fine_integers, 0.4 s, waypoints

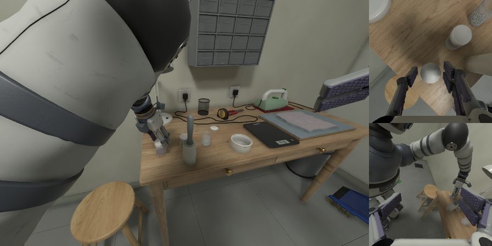R 314 -69 1073, -28 86 -42, 82 44 36, 120. L 482 328 829, 33 -2 -95, -7 -100 0, 59. Camera 152 41 1147, 78 40 -49, 46 -89 0
31353,-6933,107261,-8952,-19749,-10286,11997,48165,32795,82918,30857,-1009,5170,5901

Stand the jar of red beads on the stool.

31377,-6915,107244,-8954,-19747,-10282,12000,48110,32761,78950,30875,-1014,5170,5902
